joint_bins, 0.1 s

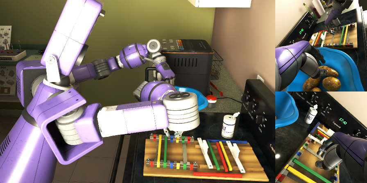R joints 131 42 -109 127 61 -98 122, 468 -163 91, 3 -4 -100, 80 -60 5, 17, tips 15 30 124, 24 62 125, 6 63 126, -10 42 59. L joints 107 21 -55 61 96 -90 -48, 591 54 171, 0 0 -100, -4 100 0, 17, tips 15 -31 125, 24 -63 126, 6 -63 126, -10 -40 66. Torso joints 438. Base. Camera -136 -852 693, 49 77 -41, 84 -54 0

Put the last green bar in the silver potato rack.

128 139 127 121 122 137 113 43 128 128 128 128 128 128 128 128 128 128 128 130 128 128 128 128 128 128 128 47 128 128 128 128 128 128 128 128 128 128 128 128 128 128 128 128
